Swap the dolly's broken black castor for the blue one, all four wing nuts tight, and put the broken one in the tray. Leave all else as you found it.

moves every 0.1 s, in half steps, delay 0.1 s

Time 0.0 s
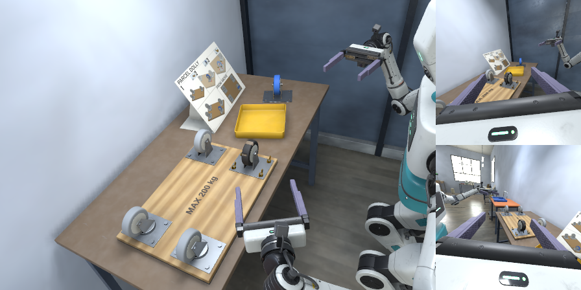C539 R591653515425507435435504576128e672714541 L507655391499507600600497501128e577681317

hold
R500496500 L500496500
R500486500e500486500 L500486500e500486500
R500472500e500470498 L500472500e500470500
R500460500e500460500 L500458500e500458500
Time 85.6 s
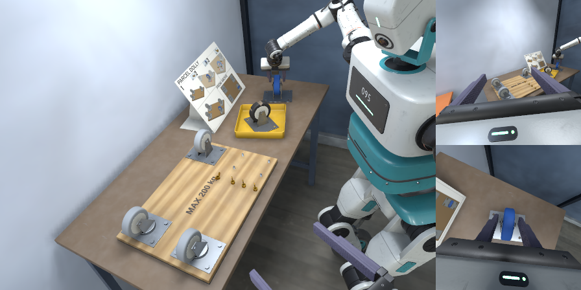C539 R547706612511585552598500479050e605614570 L510623325446507584584497554128e608649299

R500500500500500500461
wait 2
R500494500
R500470500
R498436500
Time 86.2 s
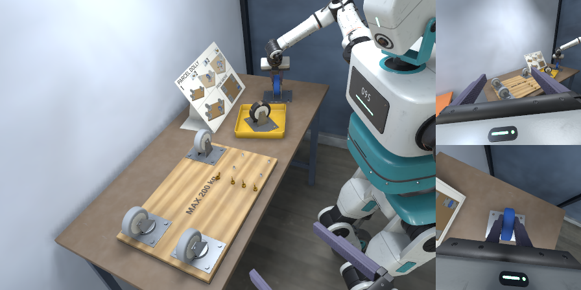C539 R547706612511585552598500480029e605614570 L510623326446507584584497554128e608649299

R495396495502496500500
R492374482502490500500
R486372466501478502500
R479386451501468502500e542482488
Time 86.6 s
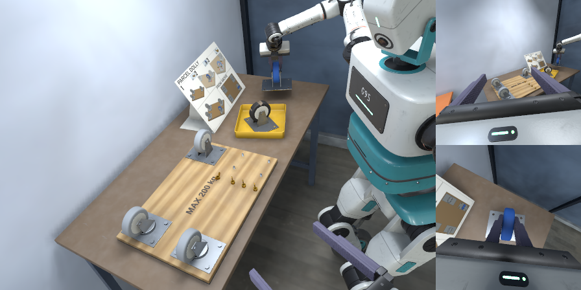C539 R545684609508585552599500485029e611609568 L510623326446507584584497554128e608649299

R474410440502460500500e535492490
R470434431502456500500
R469454426500454500500
R469468426500452500500
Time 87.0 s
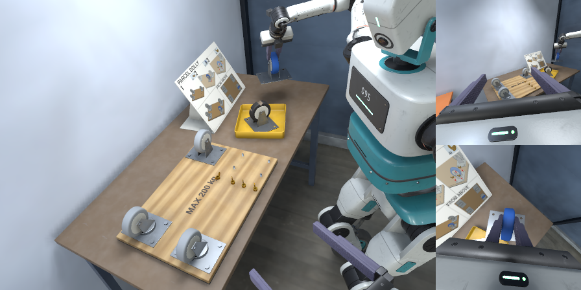C539 R539667596492585552599500516029e619606566 L510623326446507584584497554128e608648299

R469480426502452500500
R470488424500454502500
R470492422500454502500
R470496424500454500500
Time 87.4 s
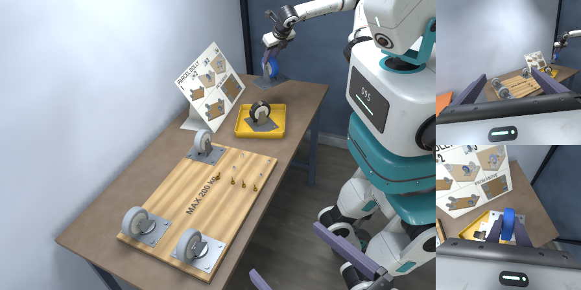C539 R532663577471585545584500554029e624606564 L510623326446507584584497554128e608648299

R472502423500454500500
R470504422500454500500
R473504421500454500500e495514505
R473504421500454500500e492518508
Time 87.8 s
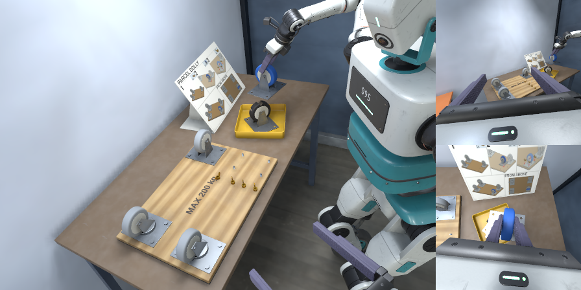C539 R526665563459585534564500577029e624607564 L510623326446507584584497554128e608648299

R474504423500454500500
R476506422500454500500
R477506420500454502500
R474504421500454502500
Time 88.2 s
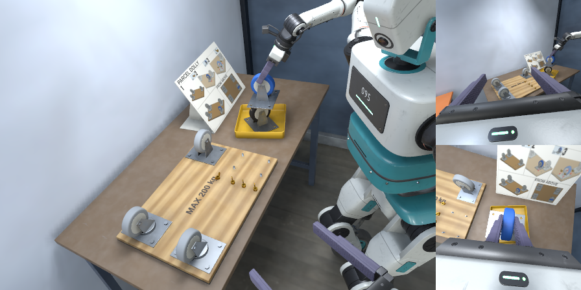C539 R520667546450585518533500594029e621610566 L510623325446507584584497554128e608648299

R476504422500454500500
R476504422500454500500
R479504420500454500500
R479504420500454500500
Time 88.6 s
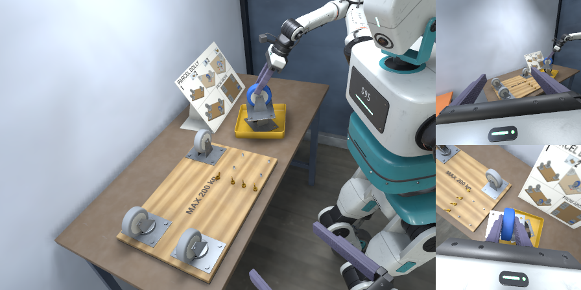C539 R514669529447585499498500600029e614612568 L510623325446507584584497554128e608648299

R479504420500454502500
R480504423500454502500
R480504423500454500500
R480504423500454500500
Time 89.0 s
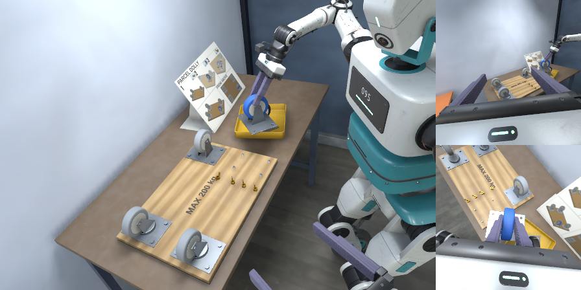C539 R509671511451585481463500593029e603617570 L510623325446507584584497554128e608648299

R482506423498456501500
R482506423498456501500
R484510424500454502500
R484520426500454502500
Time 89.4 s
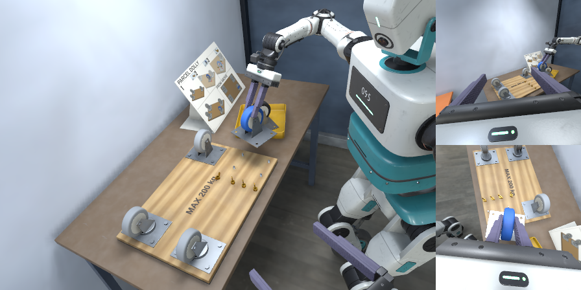C539 R504674495461585465434500575029e587625570 L510623325446507584584497554128e608648299

R485540430500458500500
R488558441500464500500
R493566463500478500500
R498562485500492502500e491514494
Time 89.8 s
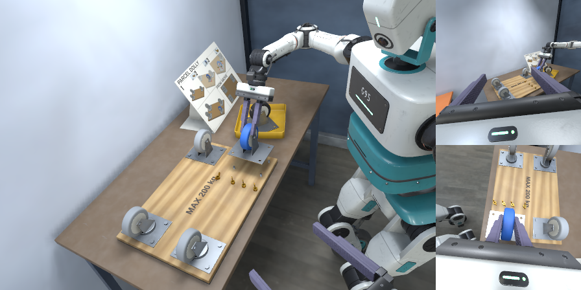C539 R500687480473585454414500551029e570636565 L510623325446507584584497554128e608648299

R502548499e500502498
R503530503500500500500
R501512504
R501500502
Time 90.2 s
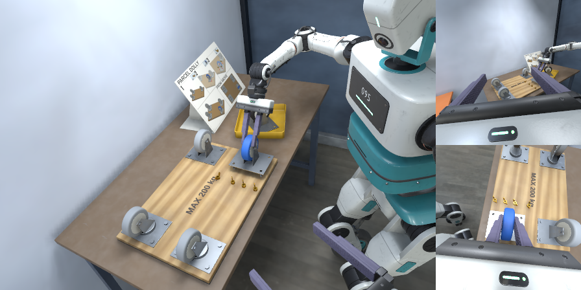C539 R500695479473585454413500550029e570637565 L510623325446507584584497554128e608649299

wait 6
R500494500
hold
hold
hold
hold
R500496498
R500498498
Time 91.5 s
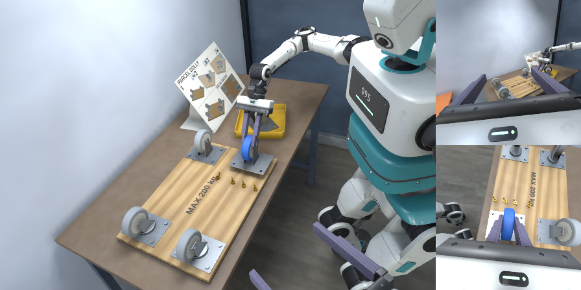C539 R500695479473585454413500550029e570637565 L510623325446507584584497554128e608649299

R500498498
R500500500
R500502500
R502506500
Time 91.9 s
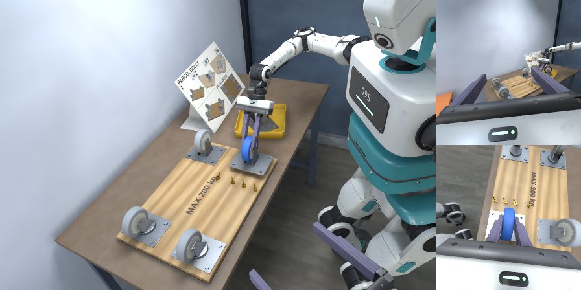C539 R500696479473585454413500550029e570638564 L510623325446507584584497554128e608649299

R502506500
R502506500
R502506500
R502506500
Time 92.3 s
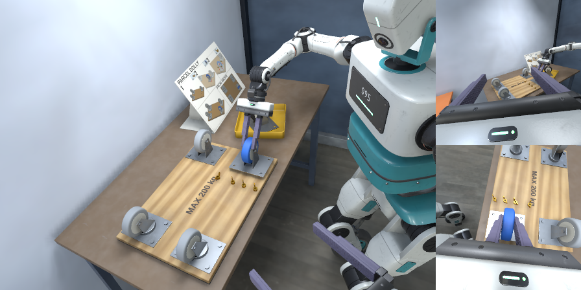C539 R500698479473585454413500550029e570638564 L510623325446507584584497554128e608649299

R500504500
R500504500
R502506500
R502504500
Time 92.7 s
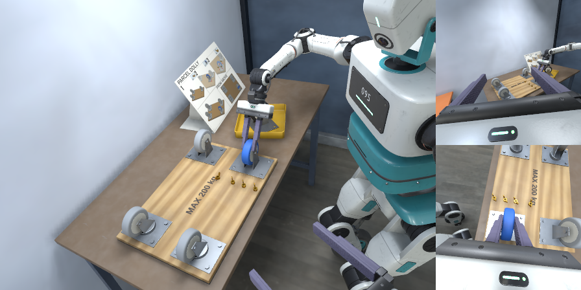C539 R500700479473585454413500550029e570639564 L510623325446507584584497554128e608649299

hold
hold
R500496500
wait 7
R502496500500500500518
R500500500
hold
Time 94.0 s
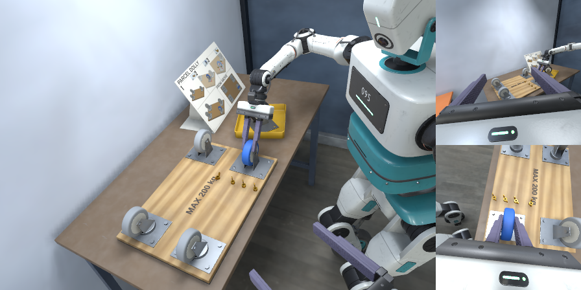C539 R500701479473585454413500550029e570639564 L510623325446507584584497554128e608649299

hold
R502502500
R505486505
R509458513
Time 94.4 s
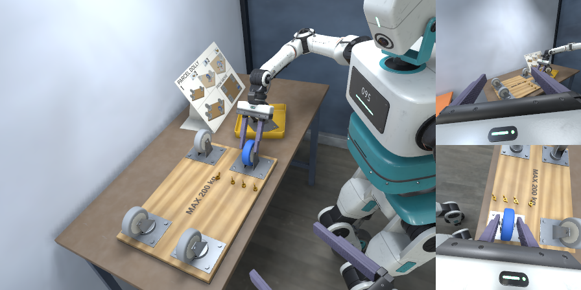C539 R500700479473585454413500550047e570639564 L510623325446507584584497554128e608648299

R495438511505500497500
R471434501515500491500
R438454482524500486500
R414482464534500482500
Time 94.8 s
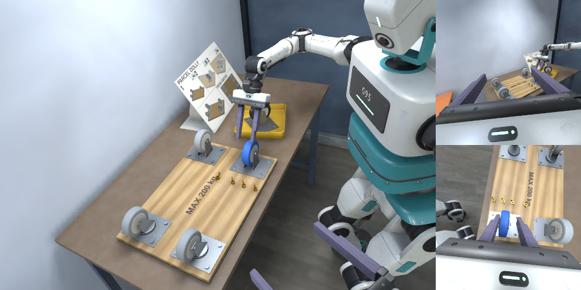C539 R496687480477589460413500550047e566638563 L510623325446507584584497554128e608649299

R408514456538500479500
R409540459538500479500
R421564468535500484500
R437584478530500489500
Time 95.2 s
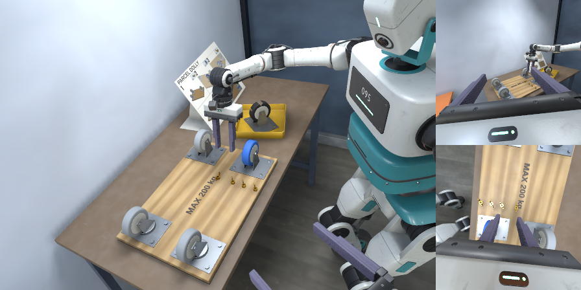C539 R477692472493599485413501550047e536640537 L510623325446507584584497554128e608648299

R454586486521500491500
R469578492514500493500
R482562498509500498500
R492546498
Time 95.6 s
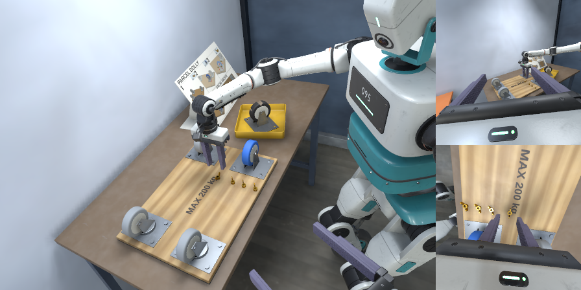C539 R468709469501600499413501550047e527642517 L510623325446507584584497554128e608648299

R498528500
hold
hold
R500504502500500500468
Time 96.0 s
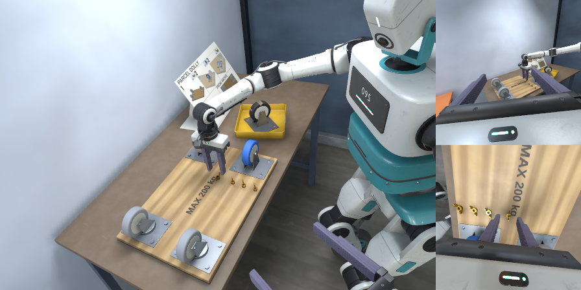C539 R467714469500600500413500550047e527645515 L510623325446507584584497554128e608648299

R500518500
R500534500
R500536500
R500528500
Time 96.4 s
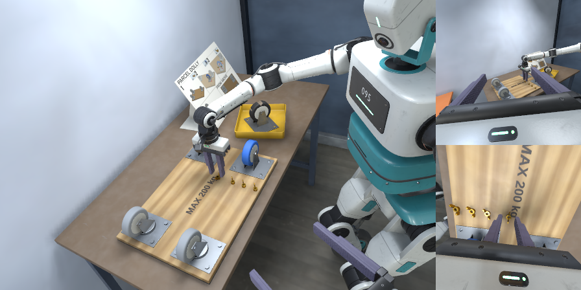C539 R467719469500600500413500550024e527647514 L510623325446507584584497554128e608649299

R500514500
hold
R500500500
hold
hold
hold
R500500500500500500484
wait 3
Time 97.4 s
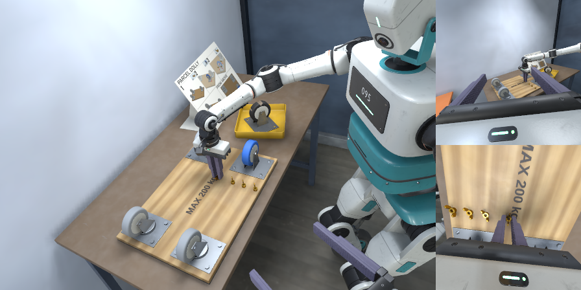C539 R467721469500600500413500550015e527648514 L510623325446507584584497554128e608649299

hold
hold
R500490500
R500476500
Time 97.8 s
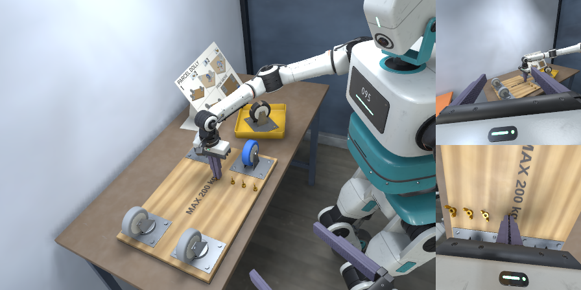C539 R468721469500600500413500550002e527648514 L510623325446507584584497554128e608649299

R512470511
R536476530
R554482547500500500500
R562482557
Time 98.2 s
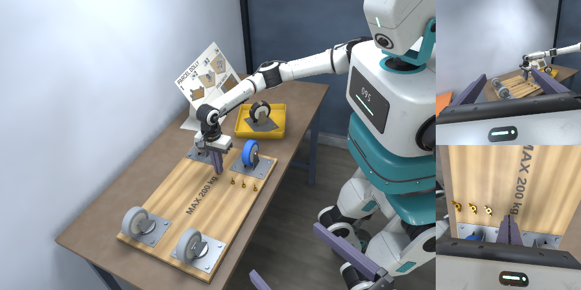C539 R471716472500600500413500550002e529646520 L510623325446507584584497554128e608649299

R560484563
R555492569
R549498568500502498500
R543500560
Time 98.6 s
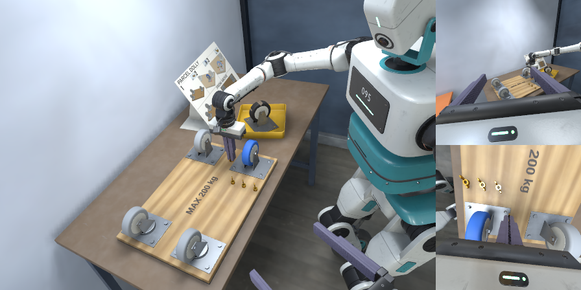C539 R484713485499600500413499550002e538646538 L510623325446507584584497554128e608649299

R537504549
R530510535
R521514522
R510518511
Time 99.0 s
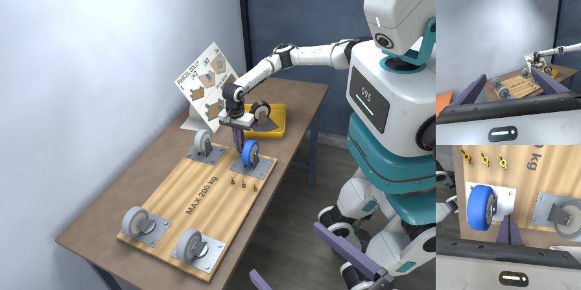C539 R492714496499600500414499550002e547645548 L510623325446507584584497554128e608649299

R501514502
hold
hold
hold
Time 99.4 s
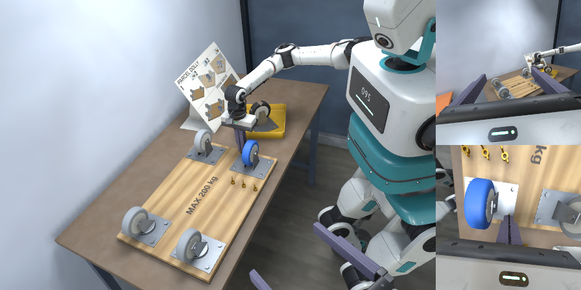C539 R494717498500600500414500550002e548645549 L510623325446507584584497554128e608649299

R500504498
R500508498
R500510500
R500508500
R500508500
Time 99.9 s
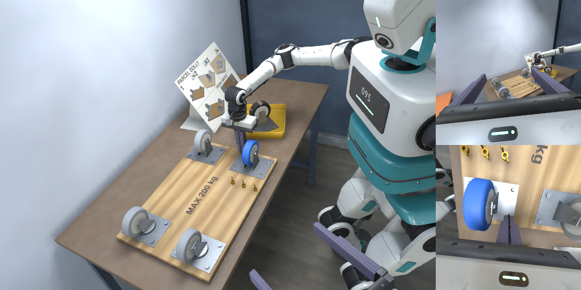C539 R494718497500600500414500550002e548646549 L510623325446507584584497554128e608649299

R500510500500506500500
R500510500500542500500
R500504498498580500500
R500502498500598500500
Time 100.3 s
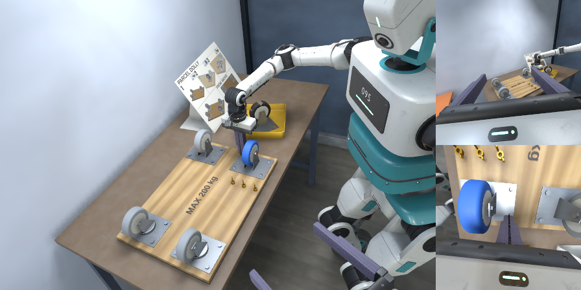C539 R494719497500600500421499561002e548646548 L510623325446507584584497554128e608648299

R500502498500602500500e500502500
R500502500500604500500
R500502500500596500500
R500502500500560500500
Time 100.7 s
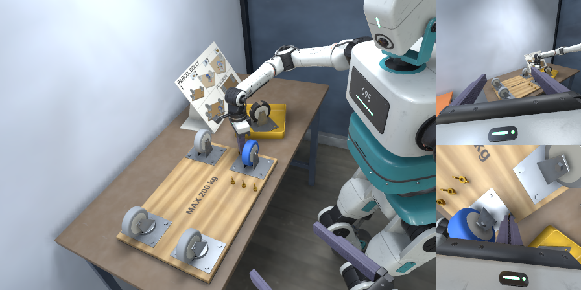C539 R494719497500600500484500599002e548647548 L510623325446507584584497554128e608649299

hold
hold
hold
R500502500500500500510
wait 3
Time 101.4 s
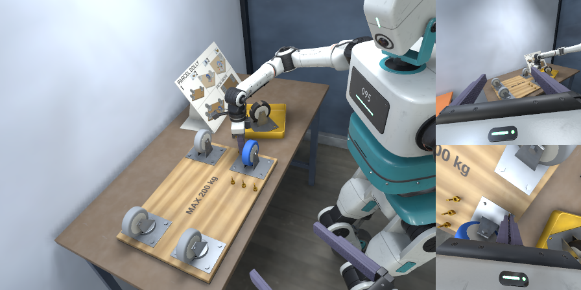C539 R494719497500600501511500599002e548648548 L510623325446507584584497554128e608649299

hold
hold
R500492500
R500476500
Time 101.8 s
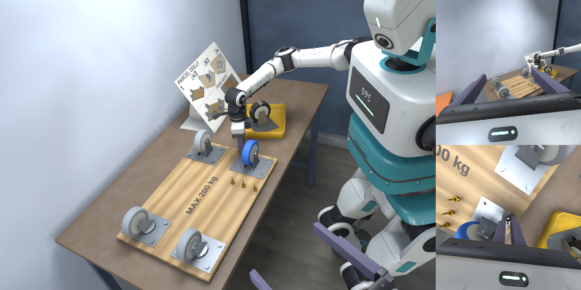C539 R494719497500600501511499599012e548648548 L510623325446507584584497554128e608649299

R499472504498478500500
R499484512497436497500
R498496518497408497500
R498500518495400497500
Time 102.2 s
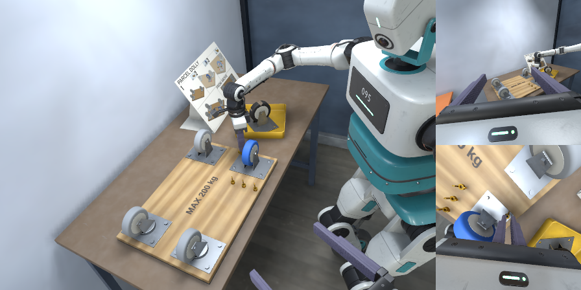C539 R494715499501600499479501598012e549646549 L510623325446507584584497554128e608649299

R497500520495398497500
R497500520495398497500
R499500514496422499500
R500500506498462500500
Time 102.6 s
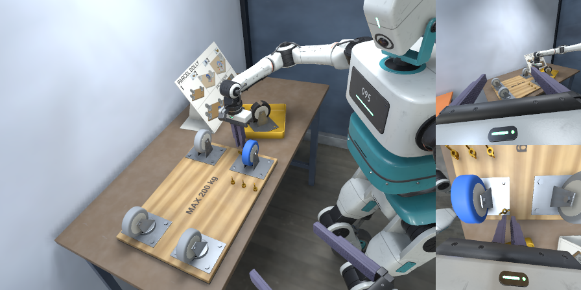C539 R493715503505600497418506558012e549645550 L510623325446507584584497554128e608649299

hold
hold
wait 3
R500502500
hold
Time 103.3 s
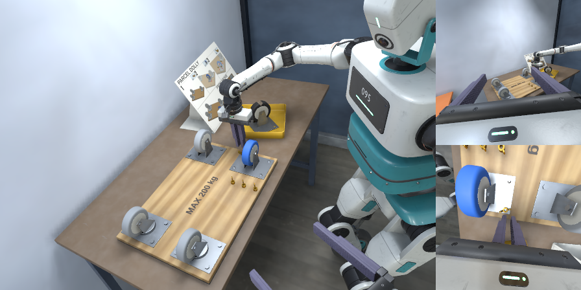C539 R493715504505600497413506550012e549644550 L510623325446507584584497554128e608649299

hold
hold
R511516499498500500487
R522530495
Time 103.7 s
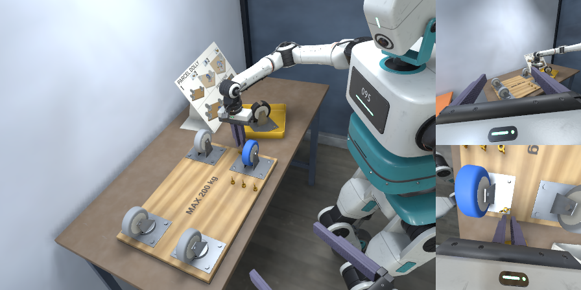C539 R493715503505600497413506550012e549644550 L510623325446507584584497554128e608649299

R532522481
R533504467
R516500454
R493500447
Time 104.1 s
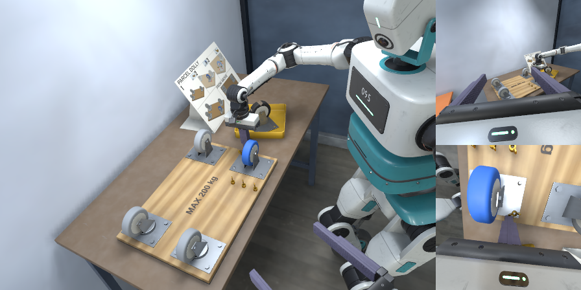C539 R499719498505600497414506550000e551646551 L510623325446507584584497554128e608649299

R465500458500500500500
R448500479
R446500509
R454498534
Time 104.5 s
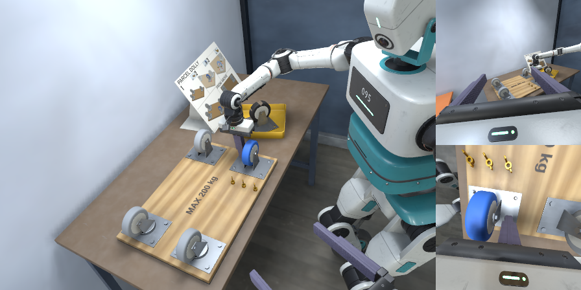C539 R492719492506600497414507550000e544648544 L510623325446507584584497554128e608649299

R480498553
R511502556
R536502544
R552502521
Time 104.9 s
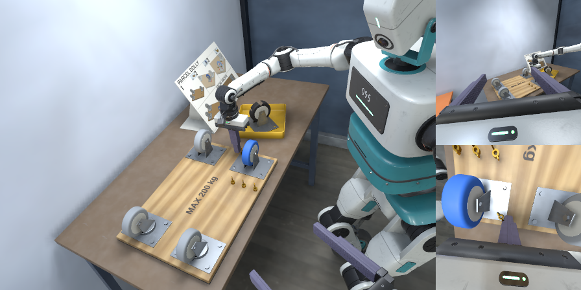C539 R490719502505600497414506550000e546647547 L510623325446507584584497554128e608649299

R552500488
R544500464
R520500447e482502483
R491502444
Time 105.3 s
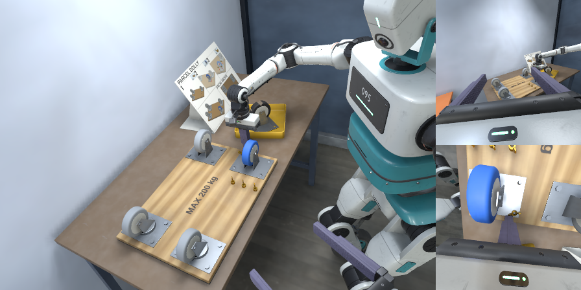C539 R500719498505600497414505550000e551646552 L510623325446507584584497554128e608649299

R463500458
R447500480
R447500513
R456500536
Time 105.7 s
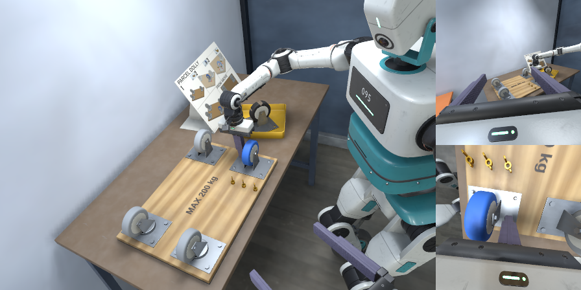C539 R492719492506600497414507550000e544647544 L510623325446507584584497554128e608649299

R481500551
R511500554
R539500543
R554502522
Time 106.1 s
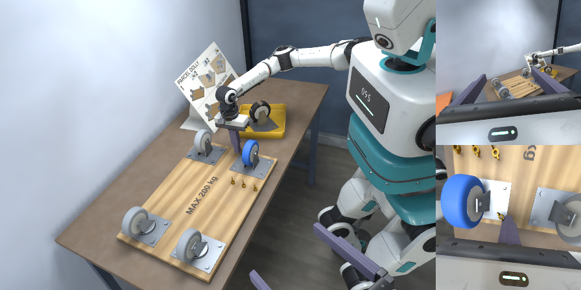C539 R492719503505600497414506550000e548646549 L510623325446507584584497554128e608649299

R552502488
R542502463
R518502447
R489500444
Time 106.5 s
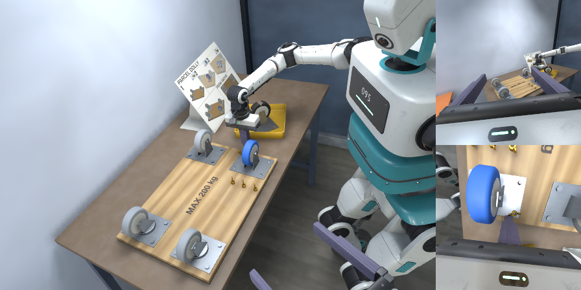C539 R500720498505600497414506550000e551646551 L510623325446507584584497554128e608649299

R463498460
R447500482
R447500513
R456500536
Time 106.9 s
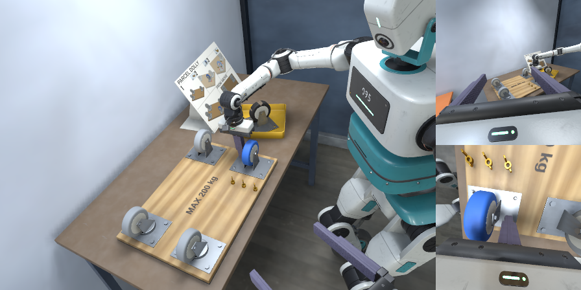C539 R492720492506600497414507550000e544648544 L510623325446507584584497554128e608649299

R482500553
R513500555
R539500543
R555502520
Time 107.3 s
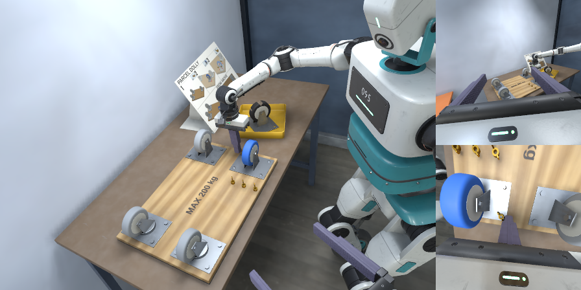C539 R490720502505600496414506550000e546647547 L510623325446507584584497554128e608649299

R551502486
R543502461
R516500446
R487500445
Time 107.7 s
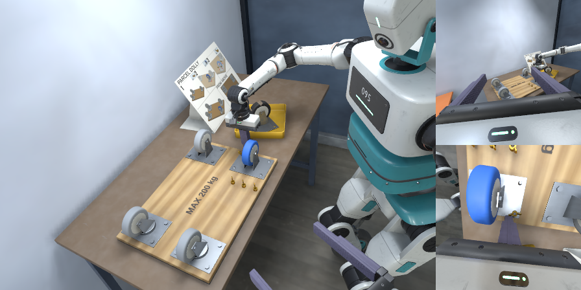C539 R500720498505600497414506550000e551646551 L510623325446507584584497554128e608649299

R461500459
R446500484
R449500516
R457496539
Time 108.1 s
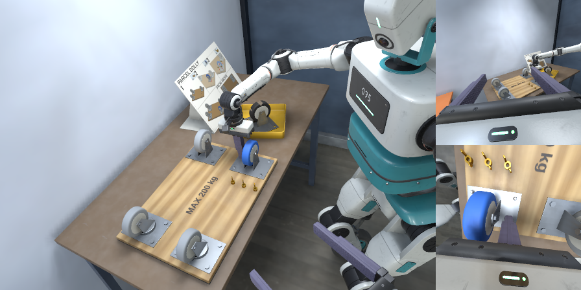C539 R492720492506600497414507550000e544648544 L510623325446507584584497554128e608649299

R485480552
R512468550
R518476535
R507490512
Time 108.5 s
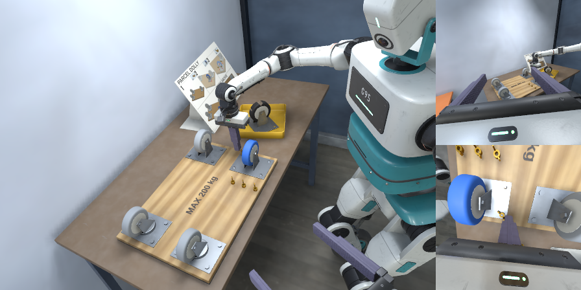C539 R490716502505600497414506550000e546646547 L510623325446507584584497554128e608649299

hold
R500500498
R502500499500492500515
R506500491502458507500
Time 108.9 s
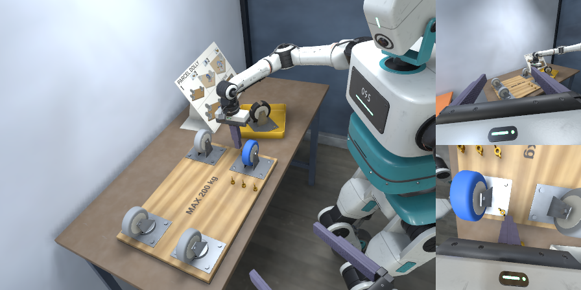C539 R490715502505600497413506549000e547645548 L510623325446507584584497554128e608649299

R511502482503420511500
R516502479502402509500
R516504479501406504500e500492502
R509514488500442500500e498496500
